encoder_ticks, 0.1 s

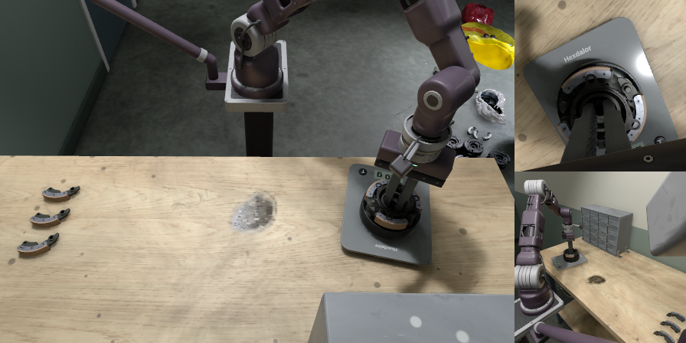R joints -48 38 -6 92 5 50 65, 452 264 78, 0 0 -100, -42 -91 0, 11. Camera 871 22 678, -63 -2 -78, -2 100 -1
1506,2484,1978,3090,2104,2622,2784,11

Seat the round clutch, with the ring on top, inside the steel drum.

1509,2483,1986,3097,2099,2615,2761,19
